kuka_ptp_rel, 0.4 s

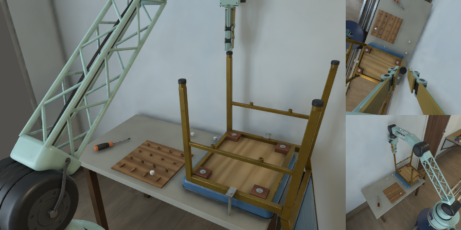R joints 47 48 45 0 87 -105, 699 -720 524, 0 0 -100, 84 -54 0, 32. Torso joints 46. Base. Camera -447 -189 803, 87 -20 -44, -25 -97 -6

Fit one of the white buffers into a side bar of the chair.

PTP_REL {A1 -2.45, A2 -0.15, A3 1.58, A4 1.54, A5 -1.53, A6 -1.94}
GRIP(31.4)
